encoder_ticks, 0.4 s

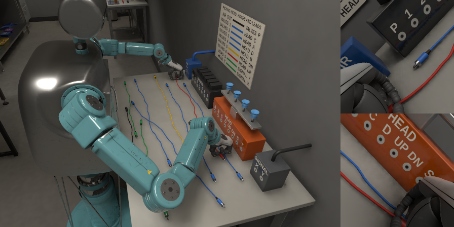R joints 51 40 -55 106 29 -74 50, 541 -189 -4, 0 0 -100, 100 8 0, 0, tips 18 38 105, 19 53 107, 7 44 70. L joints 40 68 -38 84 70 -47 3, 538 474 -5, 0 0 -100, -99 10 0, 0, tips 17 -38 105, 20 -53 107, 6 -44 70. Torso joints 284. Base. Camera 174 -790 716, 20 78 -60, 97 -25 0
2632,2507,1418,3259,2382,1202,2614,0,18,38,105,19,53,107,7,44,70,2498,2816,1614,3006,2842,1518,2081,0,17,-38,105,20,-53,107,6,-44,70,284,0,0,2048

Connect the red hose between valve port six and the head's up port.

2645,2510,1424,3272,2400,1186,2605,0,19,49,99,22,42,101,7,44,66,2506,2829,1620,3025,2847,1501,2088,0,19,-42,103,20,-48,104,6,-44,66,284,0,0,2048
